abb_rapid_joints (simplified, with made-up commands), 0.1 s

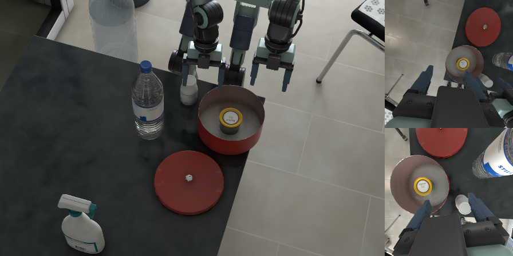R joints -27 44 6 86 -48 43 48, 437 69 148, 30 6 -95, 20 -98 0, 91. L joints -4 20 -4 82 -23 54 11, 461 258 261, 24 2 -97, 8 -100 0, 75. Torso joints 234. Camera 1468 323 1602, -51 -14 -85, -30 95 3
T_ROB_R: MoveAbsJ [-27.1,44.4,5.9,86.2,-48.1,42.9,48.3], v10, fine, tool0;
T_ROB_R: g_MoveTo 91.0;
T_ROB_L: MoveAbsJ [-4.0,20.5,-3.8,82.2,-22.8,54.5,10.7], v10, fine, tool0;
T_ROB_L: g_MoveTo 74.9;
Set_torso [234.4];

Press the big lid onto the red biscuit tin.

T_ROB_R: MoveAbsJ [-22.4,34.2,4.7,99.3,-48.6,38.1,46.2], v600, fine, tool0;
T_ROB_L: MoveAbsJ [-8.7,27.0,-6.6,81.9,-28.8,41.5,21.8], v300, fine, tool0;
T_ROB_L: g_MoveTo 72.4;
